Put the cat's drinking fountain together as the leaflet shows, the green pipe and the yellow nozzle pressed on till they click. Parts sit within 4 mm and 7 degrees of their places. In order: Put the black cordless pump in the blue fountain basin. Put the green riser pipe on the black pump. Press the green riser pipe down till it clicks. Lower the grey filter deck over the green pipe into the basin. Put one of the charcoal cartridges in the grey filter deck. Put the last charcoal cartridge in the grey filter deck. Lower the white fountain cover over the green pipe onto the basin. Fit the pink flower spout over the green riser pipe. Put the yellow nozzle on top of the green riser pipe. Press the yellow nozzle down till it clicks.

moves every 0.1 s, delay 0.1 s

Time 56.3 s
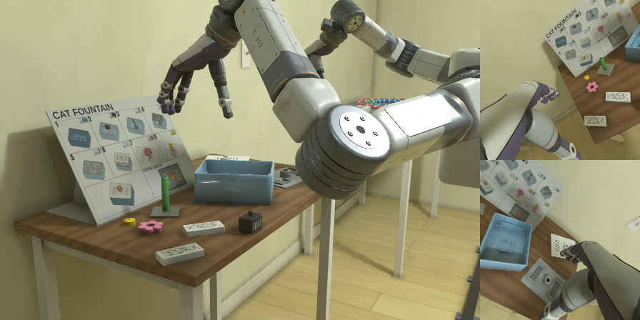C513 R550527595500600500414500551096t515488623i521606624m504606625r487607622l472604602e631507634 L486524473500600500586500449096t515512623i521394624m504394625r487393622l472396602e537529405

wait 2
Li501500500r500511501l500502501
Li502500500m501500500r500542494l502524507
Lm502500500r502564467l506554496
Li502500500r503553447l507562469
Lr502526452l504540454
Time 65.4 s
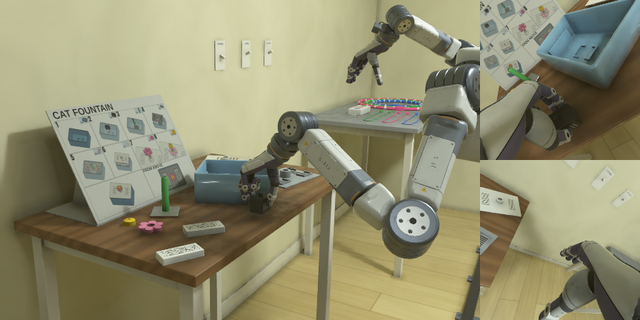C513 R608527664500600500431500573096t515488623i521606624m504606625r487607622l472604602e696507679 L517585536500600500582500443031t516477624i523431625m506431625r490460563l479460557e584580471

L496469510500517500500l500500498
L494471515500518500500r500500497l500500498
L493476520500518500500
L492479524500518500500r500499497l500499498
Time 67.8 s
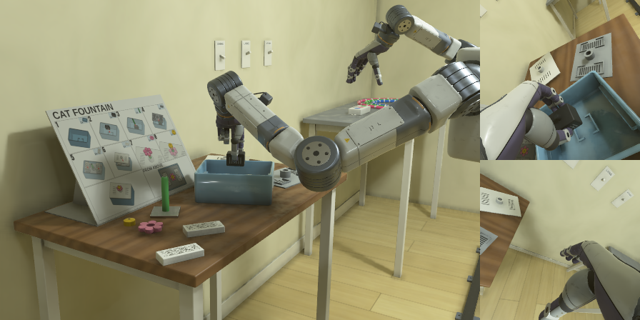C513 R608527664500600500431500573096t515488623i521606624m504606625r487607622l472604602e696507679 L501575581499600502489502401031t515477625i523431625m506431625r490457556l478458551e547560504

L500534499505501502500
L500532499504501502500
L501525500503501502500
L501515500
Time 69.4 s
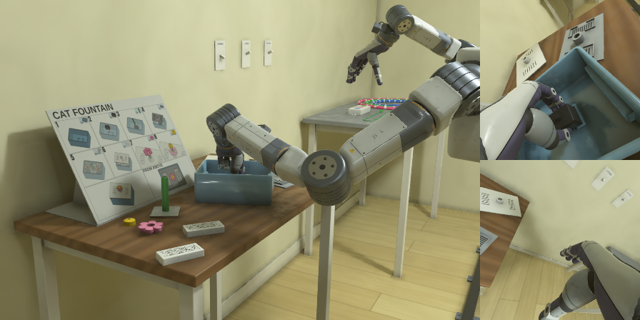C513 R608527664500600500431500573096t515488623i521606624m504606625r487607622l472604602e696507679 L501592582500600500487500401031t515477625i523431625m506431626r490457556l478458551e551566503

Lt500502500i500498500m500498500
L500498500t500504500i500496500m500496500
L500492500t500509499i500489499m500489499r500501502l500501501
L500480500t500510500i500489500m500489500r500501504l501503503
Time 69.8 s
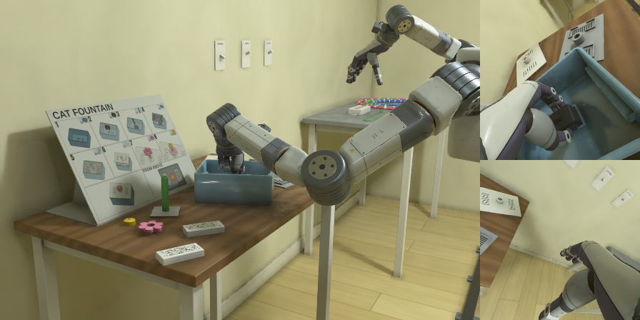C513 R608527664500600500431500573096t515488623i521606624m504606625r487607622l472604602e696507679 L501592581500600500487500401037t515480625i523428625m506428626r490457556l478458551e551566503

L499467499t500506500i500493500m500492500l500501504
L498457498500499500500r500501506l501502504
L491455492500495500500l501501506
L480462483499491500500r500501505
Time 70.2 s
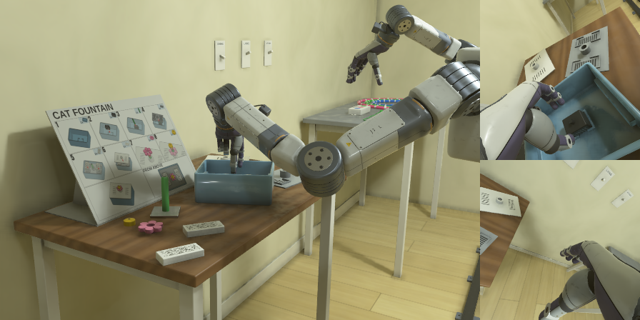C513 R608527664500600500431500573096t515488623i521606624m504606625r487607622l472604602e696507679 L501577581500600501489501401054t515488625i523419625m506419626r490459562l478460555e548561504

L469473475500488500500m500501500l500500503
L464481470500487500500
L462487468500487500500r500500501
L462491468500487500500
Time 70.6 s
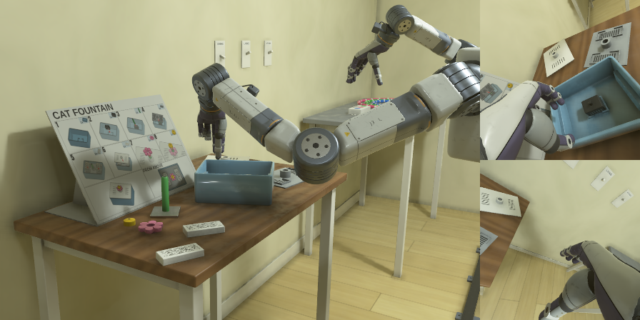C513 R608527664500600500431500573096t515488623i521606624m504606625r487607622l472604602e696507679 L486565568500600500508500400054t515488625i523419625m506419626r490460565l478461559e544552502

L461495468500487500500
L460497467499486500500
L461499467499487501500
L461501467500487501500
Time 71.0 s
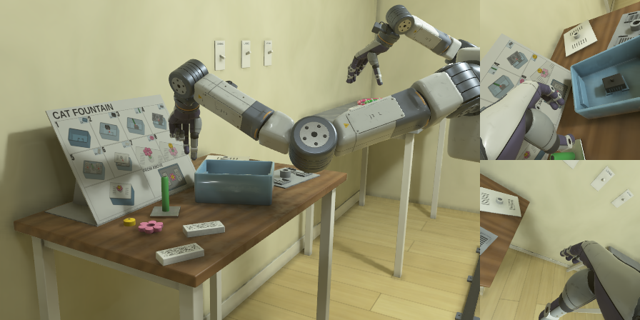C513 R608527664500600500431500573096t515488623i521606624m504606625r487607622l472604602e696507679 L469564554501600500528500404054t515488625i523419625m506419626r490460566l478461559e542545501

L466503471500489501500
L473504478499492501500
L483504487499496501500
L493502495
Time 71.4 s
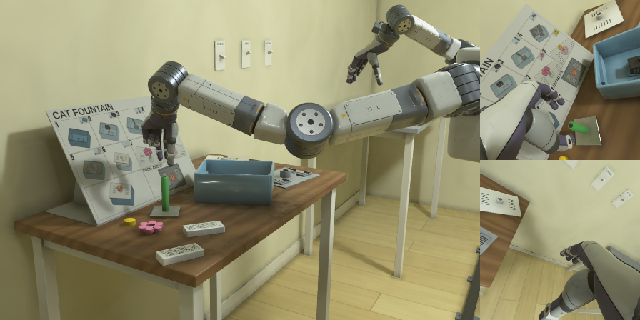C513 R608527664500600500431500573096t515488623i521606624m504606625r487607622l472604602e696507679 L457565544500600500539500408054t515488625i523419625m506419626r490460566l478461559e539539504

hold
L500500500
hold
L500507500t500495500i500505500m500505500
L500519500
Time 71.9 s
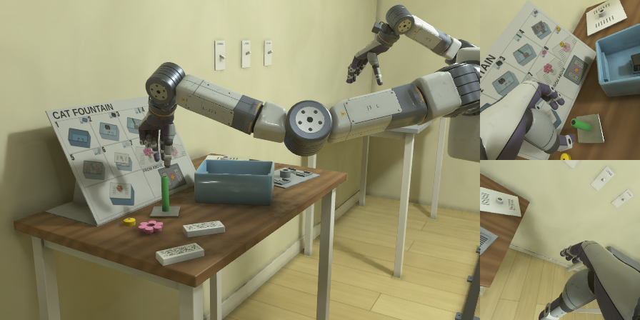C513 R608527664500600500431500573096t515488623i521606624m504606625r487607622l472604602e696507679 L457565544500600500539500408053t515488625i523419625m506419626r490460566l478461559e539539504

L500527500i500505500m500505500
L500528500t500496500i500505500m500505500
L500522501t500495500i500505500m500505500
L500515501i500505500m501505500
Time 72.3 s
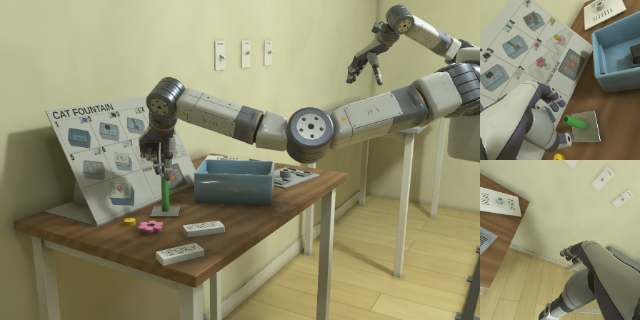C513 R608527664500600500431500573096t515488623i521606624m504606625r487607622l472604602e696507679 L457576544500600500539500408041t515482625i523426625m506426626r490460566l478461559e541544504

L500508500t500495500i500505500m501505500
Lt500495500i500505500m500505500
Lt500495500i500505500m500506500
Lt500495500i500505500m500506500
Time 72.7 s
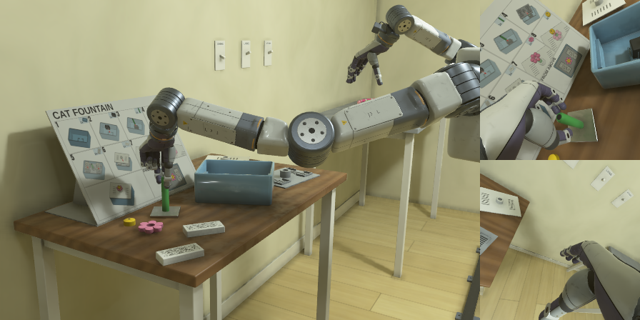C513 R608527664500600500431500573096t515488623i521606624m504606625r487607622l472604602e696507679 L457579544500600500539500408029t515476625i523432625m506432626r490460566l478461559e541545504

Lt500494500i500505500m500506500
Lt500494500i500505500m500506500
Lt500494500i500505500m500506500
Lt500494500i500505500m500506500
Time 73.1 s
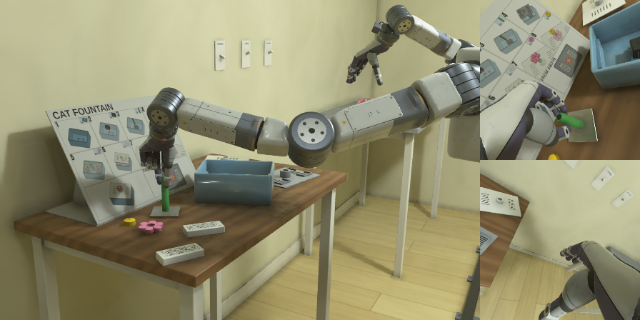C513 R608527664500600500431500573096t515488623i521606624m504606625r487607622l472604602e696507679 L457579544500600500539500408016t515470625i523438626m506440626r490460566l478461559e541545504

Lt500494500i500506500m500506500
Lt500497499i500502500m500502499
Lt501490497i499504499m499504498r500500499
Lt501483494i499506497m499507496r500500497l501499498
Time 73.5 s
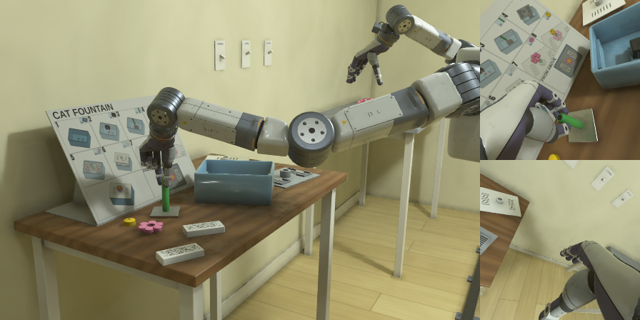C513 R608527664500600500431500573096t515488623i521606624m504606625r487607622l472604602e696507679 L457579544500600500539500408012t515469625i524441626m507443626r490460566l478461559e541545504

Lt502478492i498509496m499510495
Lt502480493i498510496r500500497l501499497
Li498511496m500510495r500500497
L500497500l501500498
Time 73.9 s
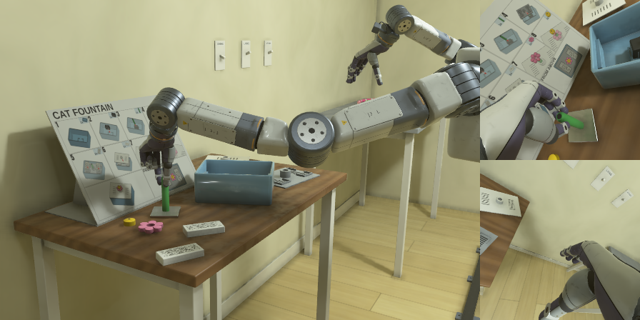C513 R608527664500600500431500573096t515488623i521606624m504606625r487607622l472604602e696507679 L457579544500600500539500408009t515466624i524441626m506443625r490459563l479460557e541545504

L500492500r500500497l500500498
L501487501
L501483501r500499497l500500498
L505477504500498500500
